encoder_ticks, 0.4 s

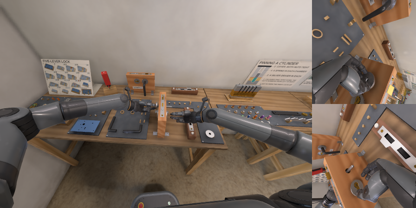R joints 19 77 -41 119 111 -26 96, 519 -141 119, 12 99 2, 46 -4 -89, 38, tips 17 19 124, 26 74 124, 6 74 124, -13 40 66. L joints 66 53 -81 94 130 -23 86, 600 -26 123, -11 -99 -1, -50 5 86, 24, tips 16 -27 123, 26 -71 125, 6 -66 122, -14 -42 56. Torso joints 705. Base. Camera 131 -6 613, 70 -5 -71, -7 -100 0
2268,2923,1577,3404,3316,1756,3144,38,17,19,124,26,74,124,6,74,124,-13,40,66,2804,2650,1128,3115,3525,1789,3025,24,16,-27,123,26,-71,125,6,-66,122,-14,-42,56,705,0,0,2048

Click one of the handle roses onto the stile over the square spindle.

2267,2923,1578,3404,3317,1756,3143,39,17,19,123,26,74,124,6,74,124,-13,40,66,2807,2646,1123,3115,3522,1795,3030,10,18,-40,119,24,-59,123,6,-66,122,-13,-42,56,705,0,0,2048
